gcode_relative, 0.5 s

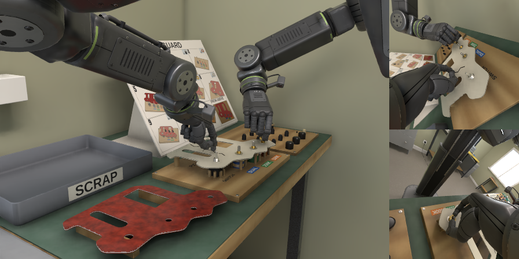R 462 -122 36, -6 4 -100, -83 55 7, 3, tips 15 28 90, 15 49 92, 5 38 52, -8 35 47, -18 35 43. L 473 59 35, 14 0 -99, -38 92 -5, 0, tips 27 -66 80, 24 -92 102, 5 -33 54, -8 -32 50, -19 -32 46. Base. Camera -68 461 273, 78 -57 -26, -59 -81 1

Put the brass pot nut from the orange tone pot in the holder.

T1 G91 G1 X0.5 Y-0.3 Z2.3 A0.0 B0.0 C0.0 S0.2
T2 G91 G1 X0.0 Y0.0 Z0.0 A0.0 B0.0 C0.0 S0.3
